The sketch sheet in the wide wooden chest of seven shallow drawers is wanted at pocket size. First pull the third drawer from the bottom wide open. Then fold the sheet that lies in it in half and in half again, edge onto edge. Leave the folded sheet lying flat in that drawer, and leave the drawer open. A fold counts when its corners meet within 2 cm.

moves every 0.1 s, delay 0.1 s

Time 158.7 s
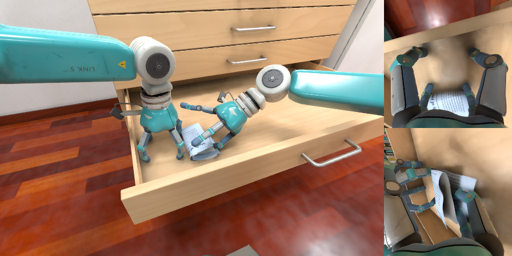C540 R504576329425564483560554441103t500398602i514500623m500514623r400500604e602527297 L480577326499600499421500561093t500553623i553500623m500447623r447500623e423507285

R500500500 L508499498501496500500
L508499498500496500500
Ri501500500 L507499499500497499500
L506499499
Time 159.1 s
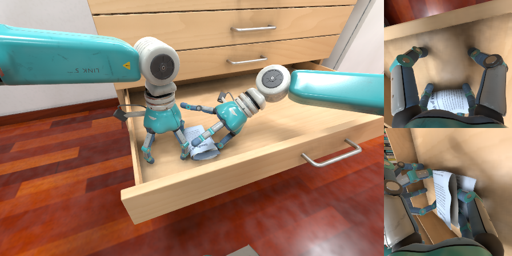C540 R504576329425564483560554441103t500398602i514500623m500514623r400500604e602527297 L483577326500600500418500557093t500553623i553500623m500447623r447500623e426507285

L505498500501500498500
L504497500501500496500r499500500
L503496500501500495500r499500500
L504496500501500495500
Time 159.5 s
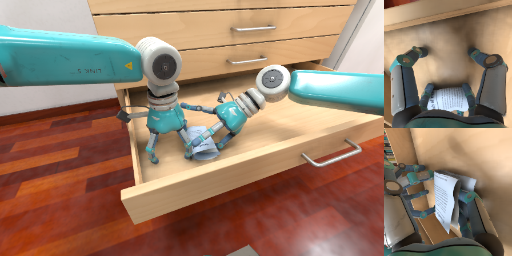C540 R504576329425564483560554441103t500398602i514500623m500514623r400500604e602527297 L485577326504600501417503556093t500553623i553500623m500447623r448500623e424508285

L505496500501501495500
R500500499 L504497500501501495500
L504498500500500496500
L505498500500500498500
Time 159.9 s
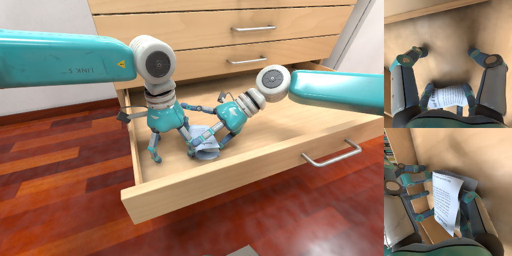C540 R504576329425564483560554441103t500398602i514500623m500514623r400500604e603527297 L486576326511599503418508557092t500553623i553500623m500447623r447500623e422509284

L505498500
L505498500500500499500
L505499501
L505499501
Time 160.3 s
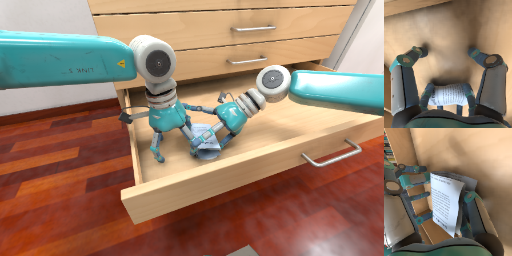C540 R504576329425564483560554441103t500398602i514500623m500514623r400500604e603527297 L488576327514599503418510557091t500553623i553500623m500448623r447500623e423509284

L505500501m500498500
L505501501500500502500m500497500
L505501501500500504500
Lm500496500
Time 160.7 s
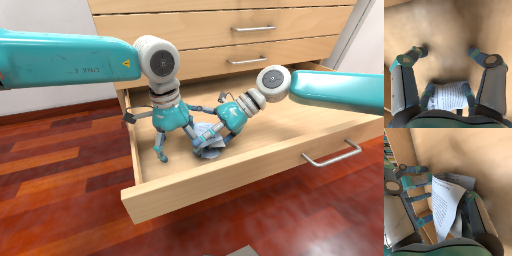C540 R505576329425564483560554441103t500398602i514500622m500514623r400500604e603527297 L490576327512599502418509557090t500553623i553500623m500449623r448500623e426508285

Lr497500500
Lm500495500
hold
Lm500495500r496500500
L501499500500503501500m500494500
L499499501502507502500
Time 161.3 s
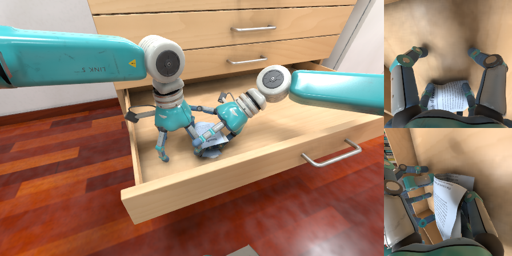C540 R505576329425564483560554441102t500398602i514500622m500514623r400500604e603527297 L490576327511599502418507557091t500553623i553500623m500448623r448500623e427508285

L498500502503510503500r496500500
L498500502502511503500
L498499502501511502500m500499499r496500500
R498499500 L498498503500511502500m500502500
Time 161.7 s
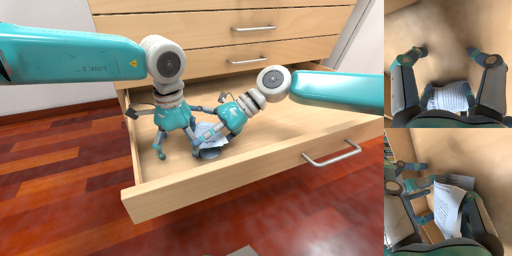C540 R505576329425564483560554441102t500398602i514500623m500513623r400500604e603527297 L489576328508600504427503568096t500553623i553500623m500443623r448500623e427507285

L498498503499511501500m500503500r496500500
L498498503499511501500m500503500
L498499502499509500500
L500499501499506500500
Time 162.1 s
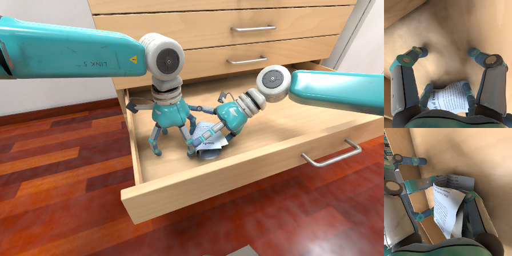C540 R504576329425564483560554441102t500398602i514500622m500514623r400500604e603527297 L488576330507600502438503578094t500553623i553500623m500446623r447500624e428505286

hold
hold
hold
L501498499495500500500
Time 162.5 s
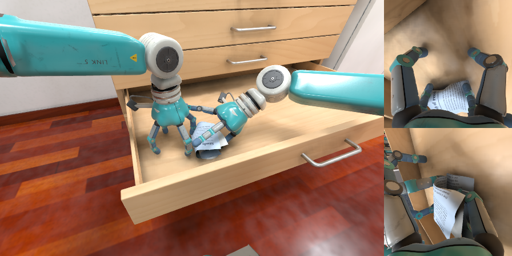C540 R504576329425564483560554441102t500398602i514500622m500514623r400500604e603527297 L488576330507600501440504580093t500553623i553500623m500447623r447500624e428505286

L501497499490500499500
L502496499488498499500r497500499
L503496499489497500500
L503496498491495501500
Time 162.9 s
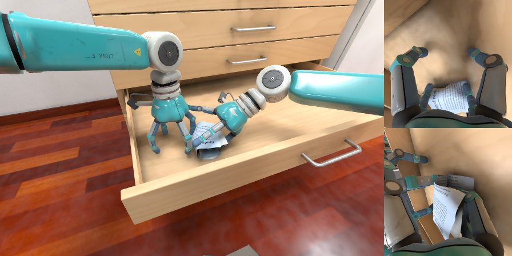C540 R504576329425564483560554441102t500398602i514500622m500514623r400500604e603527297 L488575330509599488437515577093t500553623i553500623m500447623r446500623e435504287

L503496496494493501500
L504498496498493500500r498500500
L503499496501494500500
L503500496504494500500r499500500
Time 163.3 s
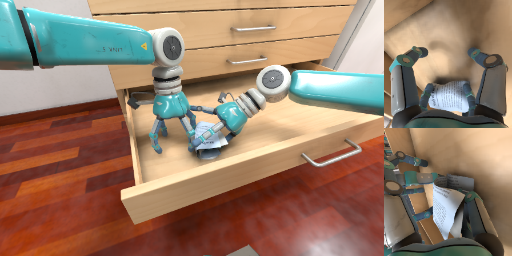C540 R504576329425564483560554441102t500398602i514500622m500514623r400500604e603527297 L489575329510598482430519568093t500553623i553500623m500447623r446500623e435504287

L503501496505495500500
L503500496505495500500r499500500
L503500496505495500500
L503501496505495500500r499500500
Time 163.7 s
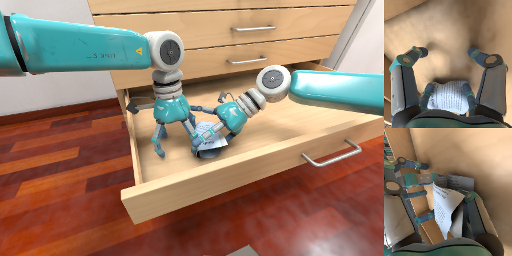C540 R504576329425564483560554441102t500398602i514500622m500514623r400500604e603527297 L490575328511599491424514563093t500553623i553500623m500447623r447500623e430506286

L503501496504494501500
L504500496504494501500
L503500497504495501500
L502500498503497500500
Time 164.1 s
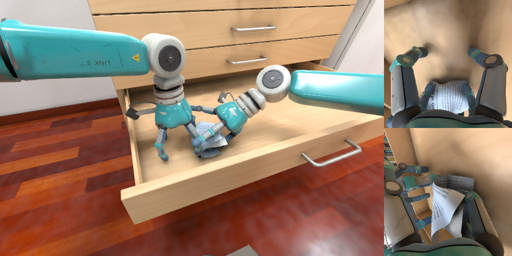C540 R504576329425564483560554441102t500398602i514500622m500514623r400500604e603527297 L491576327511599498418510557092t500553623i553500623m500448623r447500623e428507285

hold
Lr499500500
Lm500498500r499500500
Lr499500500
R500498499 L502500499500501501500m500497500r500500501
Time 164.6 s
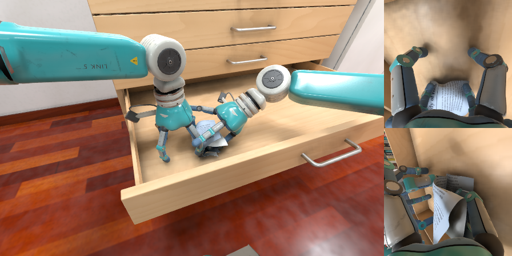C540 R504576329425564483560554441102t500398602i514500622m500514623r400500604e603527297 L491576327511599500417509555091t500553623i553500623m500448623r447500623e428507285

R501497499 L502501499r500500501
R503497500 L503501500501501502500r501500500
R505497501 L502501500501501503500r500500499
R507497501 L502501500500501504500
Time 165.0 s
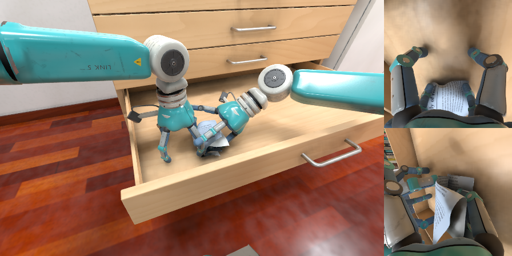C540 R506576329425564483560554441103t500398602i515500623m500514623r400500604e604526297 L492576327509600501418507557094t500553623i553500623m500446623r447500623e430507285

R508497501 L501501500500500504500m500499501
R506498501 L501499500500500503500m500501500r499500500
hold
L500499500
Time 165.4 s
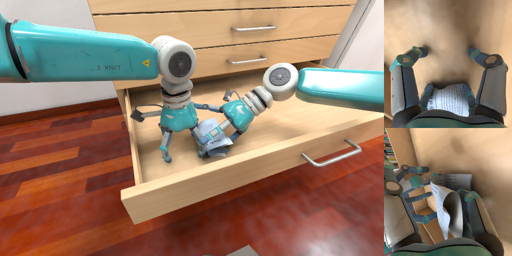C540 R508575330425564483560554441103t500398602i515500623m500515623r400500604e605525296 L492577327505600500418504557093t500553623i553500623m500446623r447500623e432506286

hold
hold
L498498499500501501500
L494496499
L490494499500501501500
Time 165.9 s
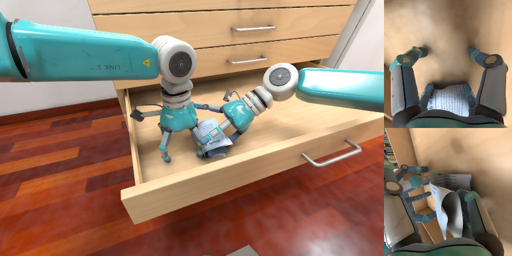C540 R508575330425564483560554441103t500398602i515500623m500515623r400500604e605525296 L491576327504600500418503558093t500553623i553500623m500447623r447500623e431506286

L488493498500500502500
L488491497500500503500
L488489498500500503500
L491489498
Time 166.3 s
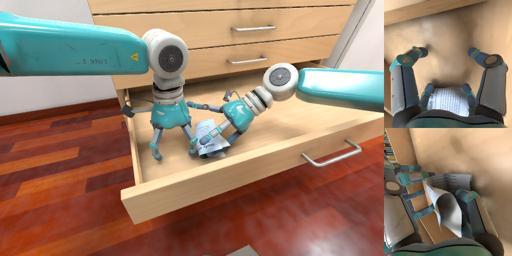C540 R508575330425564483560554441103t500398602i515500623m500515623r400500604e605525296 L486573326500600500418500558093t500553623i553500623m500447623r447500623e426504287

L494490499500500501500
L497493499
hold
hold
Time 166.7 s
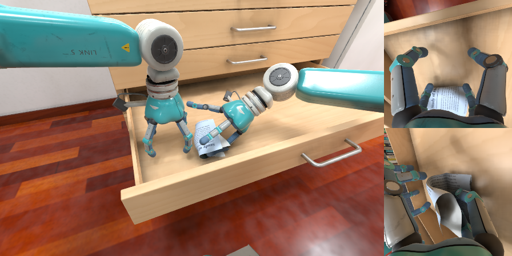C540 R508575330425564483560554441103t500398602i515500623m500515623r400500604e605525296 L484571325500600500418500558093t500553623i553500623m500447623r447500623e424503287

hold
L503494500503502500500
R500500499 L507490500506505501500
R500501499 L510490502505506501500
L513492504504506501500
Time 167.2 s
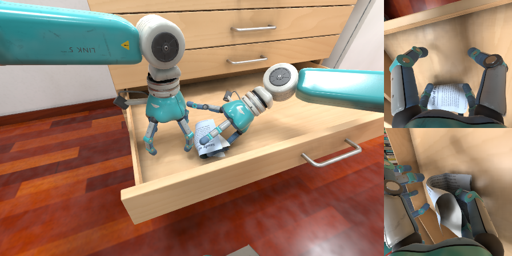C540 R508576330425564483560554441103t500398602i515500623m500515623r400500604e605525296 L485569326499600504420496561093t500553623i553500623m500447623r447500623e424502288

R500500500 L514495504503506500500
R500500500 L513499502502506500500
L507500501
hold
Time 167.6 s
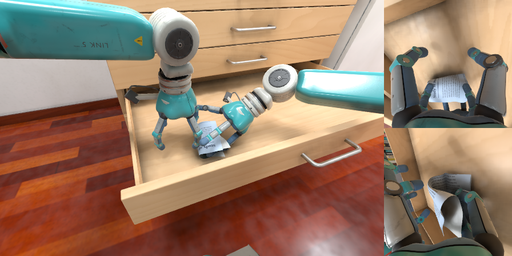C540 R508576330425564483560554441103t500398602i515500623m500514623r400500604e605526296 L491567327499600509427493568093t500553623i553500623m500447623r447500623e430501289

hold
hold
L502500501501502500500
L503501502501504500500
L503503501500503500500
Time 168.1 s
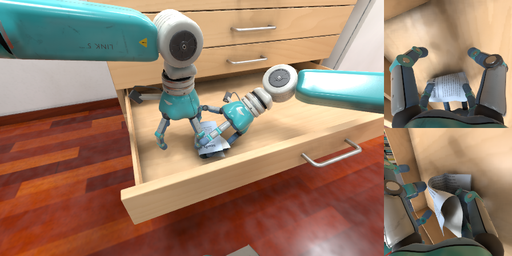C540 R508576330425564483560554441103t500398602i515500623m500514623r400500604e605526296 L492568328499599510429492570093t500553623i553500623m500447623r447500623e430501288

L501504500498501500500
L501505500497499500500
L501505499497497500500
L500506498497495500500
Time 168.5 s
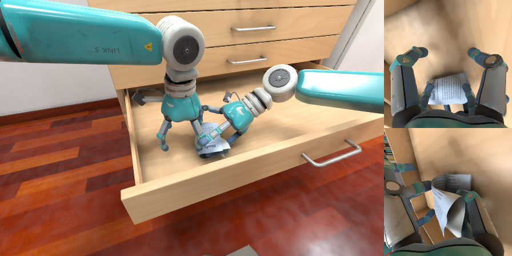C540 R508576330425564483560554441103t500398602i515500623m500514623r400500604e605526296 L493570328499600506428495569093t500553623i553500623m500447623r446500623e432502288

L499506498497494500500r501500500
L500505499497494500500
L500504499497495500500
L500502499
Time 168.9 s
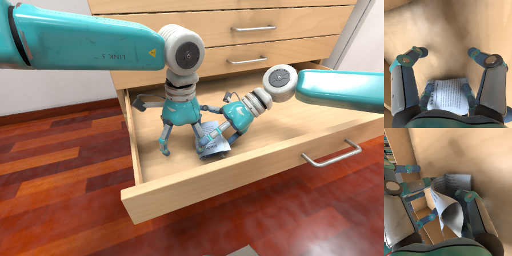C540 R508576330425564483560554441103t500398602i514500623m500514623r400500604e605526296 L493573327499600502423498564093t500553623i553500623m500447623r447500623e434503287

L500500499500499500500
hold
L500498500
hold
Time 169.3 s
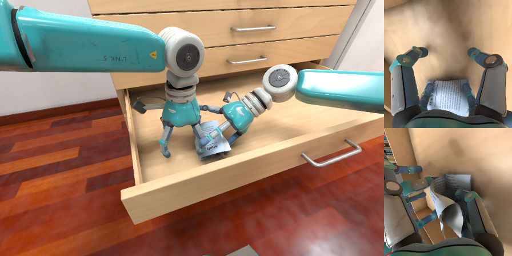C540 R508576330425564483560554441103t500398602i514500623m500514623r400500604e605526296 L492574327499600501422499562093t500553623i553500623m500447623r447500623e434504287

hold
L500496498501499500500t500492500i491500500m500509500r509500500
L499493497502498500500t500488500i487500500m500512500r513500500
L496490497503497500500i487500500m500512500r513500500
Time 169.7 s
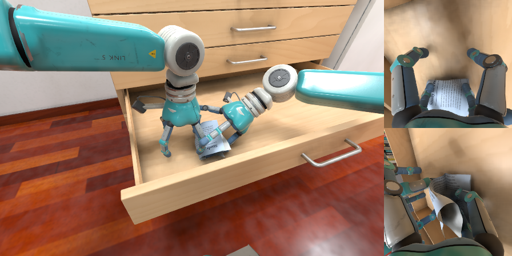C540 R508576330425564483560554441103t500398602i514500623m500514623r400500604e605526296 L492573327499600502421498562085t500549623i549500623m500451623r451500623e434503287

R498500499 L494488497503497501500t500493500i489500500m500511500r510500500
R497500499 L494488497503499501500i495500500m500505500r505500500
R496500499 L496489498503501500500t500496500i496500500m500504500r504500500
R496500499 L499492500503503500500i496500500m500504500r504500500
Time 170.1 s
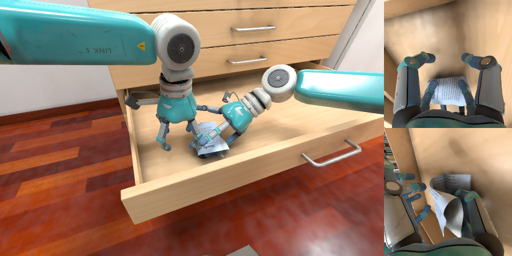C540 R507576330425564483560554441103t500398602i514500623m500514623r400500604e604526296 L490568326498600507420494559064t500540623i538500623m500462623r462500623e428502288

R496500499 L502494500503505500500t500490498i485500497m500515497r515500497
R496500499 L504497501502506501500t500497500i496500500m500504500r504500500
R496499499 L505499501502506501500t500500501i503500500m500498500r497500500
L506500501502506500500t500503501r493500502
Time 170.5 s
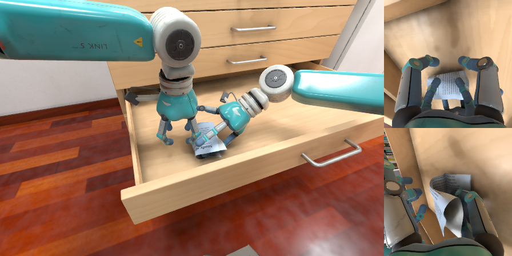C540 R506576329425564483560554441103t500398602i514500623m500514623r400500604e603526297 L491567326498599511425491566053t500534623i531500622m500468623r469500622e428501288

R498500499 L505501501501505500500i505500501r495500501
L503500501500503500500m500497501
Lm500497501
hold
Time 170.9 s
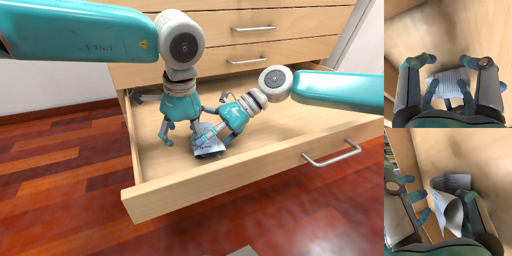C540 R506576329425564483560555441103t500398602i514500623m500514623r399500604e603527297 L492567327499599512429491569058t500536623i536500623m500464623r464500623e429501289

L501499499m500497500
L501499499501500499500
L501500501501504496500
L501501503502508493500
L502502503502510491500
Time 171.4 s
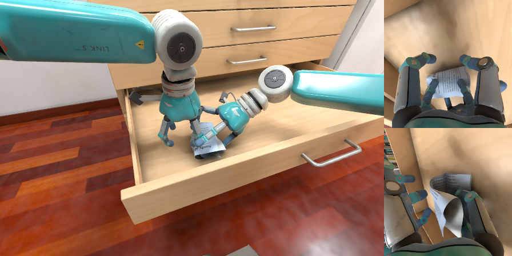C540 R505576329425564483560555441103t500398602i514500623m500514623r399500604e603527297 L493568327504599513431494572060t500536623i536500623m500463623r464500623e426502288

L502502503501510492500
L502502502499507495500m500501500
L501503501498503499500
L501503500497500500500
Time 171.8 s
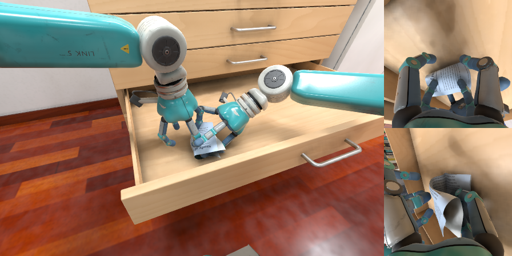C540 R505576329425564483560554441103t500398602i514500623m500514623r399500604e603527297 L494569329515598512440500580061t500536623i536500623m500462623r464500623e424503287

L500502500497498500500
L499503500498497501500
L499502499498497501500
hold
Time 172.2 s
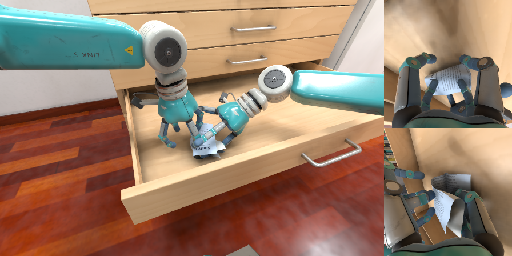C540 R505576329425564483560554441103t500398602i514500623m500514623r399500604e603527297 L494571328514599508438502579060t500536623i536500623m500463623r463500623e426504287

Lm500501500
hold
hold
L499502499499497500500
L498503499498495501500r501500500
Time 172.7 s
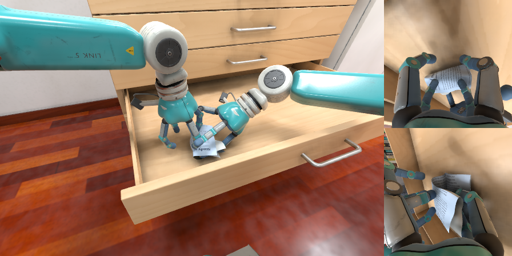C540 R505576329425564483560554441103t500398602i514500623m500514623r399500604e603527297 L494571328515599508437503578059t500536623i536500623m500463623r463500623e426504287

L498504499498495502500
L498504498497495503500
L498505498497494503500
L498505499497494503500
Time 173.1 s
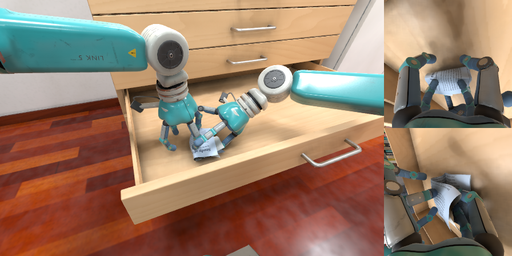C540 R505576329425564483560554441103t500398602i514500623m500514623r399500604e603527297 L493572328512599505431505572059t500536623i536500623m500464623r464500623e427505287

L498504499497494503500m500500499
L498504499497495503500r499500501
L499503499498497502500
hold
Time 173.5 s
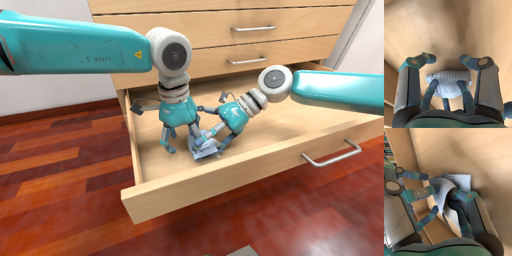C540 R505576329425564483560554441103t500398602i514500623m500514623r399500604e603527297 L493574327509600502426506567059t500536623i536500623m500464622r465500623e429505287

Lm500500501r499500501
Lr498500501
hold
L500501500500501501500
L501501500501502501500
L502501500502503501500
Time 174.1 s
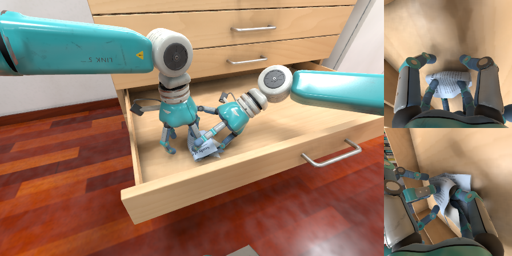C540 R505576329425564483560554441103t500398602i514500623m500514623r399500604e603527297 L493574327509600501426506567059t500536623i536500623m500464623r465500623e430505287

L502501500503503501500r497500500
L502502500503503501500
L502502500504502501500m500500501r496500500
L503502499504501501500r495500501
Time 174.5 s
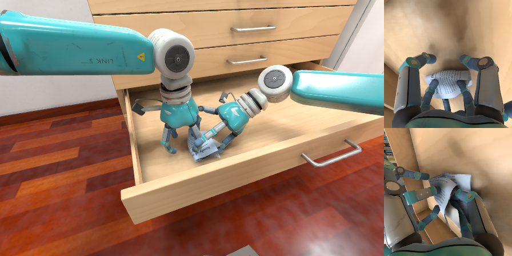C540 R505576329425564483560554441103t500398602i514500623m500514623r399500604e603527297 L494574328509600505428502570059t500536623i536500623m500463623r466500623e430505287

L502503499503501502500r494500501
L502503499502501502500
L501502499m500499501r493500501
L501501499501500501500
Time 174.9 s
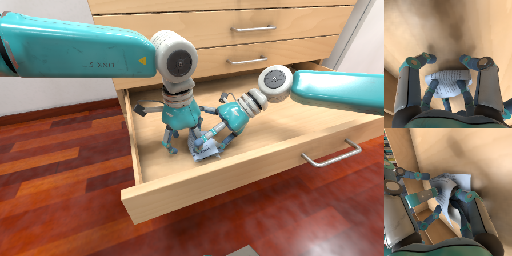C540 R505576329425564483560554441103t500398602i514500623m500514623r399500604e603527297 L494574328507599509429499570059t500536623i536500623m500464623r466500622e430505287

Lr492500502
hold
R500499500 Lr491500502
R500498500 L501501500
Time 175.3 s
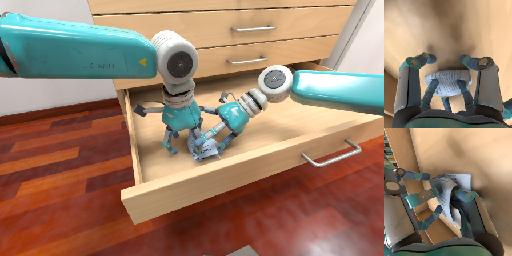C540 R505576329425564483560554441103t500398602i514500623m500514623r399500604e603527297 L494574328507599510429498570060t500536623i536500623m500463624r466500623e430505287

R501497500
R503496500 Lr491500501
R505495501 L501501499501500502500
R508496501 L500501499502500502500m500501500r493500501
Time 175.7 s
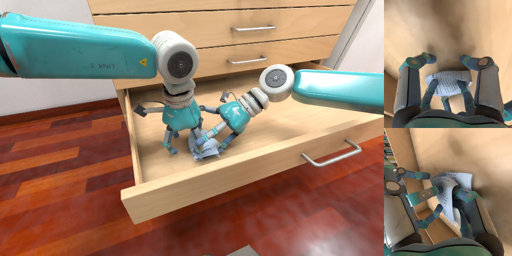C540 R507576329425564483560554441103t500398602i516500623m500514623r399500604e604526297 L494574328507599510429498570060t500536623i536500623m500463624r462500623e430505287

R512497502 L500501499502500502500m500501499
R514497502 L500501499502500502500r498500501
R516497502 L500501499503500503500r500500501
R516497502 Lr501500501
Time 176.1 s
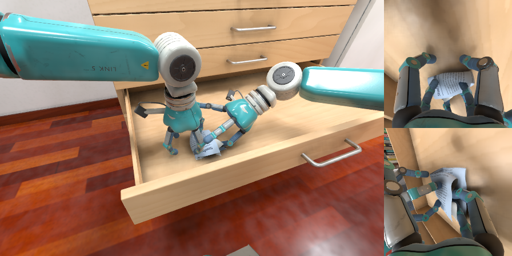C540 R512575330425564483560554441104t500398602i516500623m500515623r399500604e608524295 L494575328504599513429494570059t500536623i536500623m500463623r458500624e431505286

R515498502 L500501500501501502500r502500500
R513497503 L500502500r503500500
R511496502 Lr504500499
R506497500 L500500499500500501500r505500499
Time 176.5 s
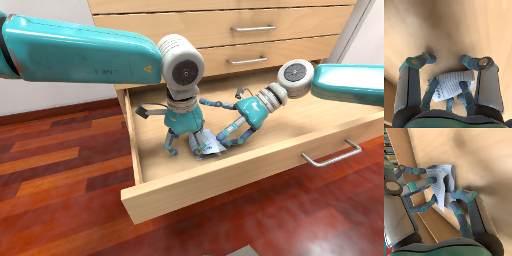C540 R518574331425564483560554441104t500398602i515500623m500515623r399500604e611521294 L495575328502599515429491570059t500536623i536500623m500464623r458500624e431505286

R502498500 Lr506500499
Lr506500499
Lr506500499
Lr506500499
Lm500500501
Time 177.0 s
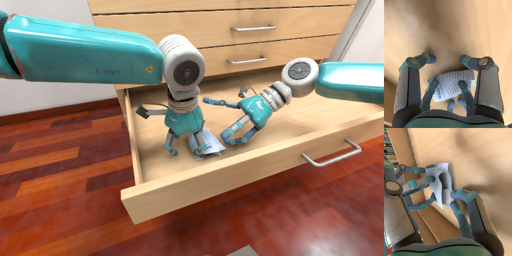C540 R519574332425564483560554441104t500398602i515500623m500515623r399500604e612521294 L495575328502599515429491570059t500536623i536500623m500464623r462500623e432505286

hold
Lm500500501
R500498500 L499500500500500501500
R499494501500499502500 L500500500499500501500r503500500
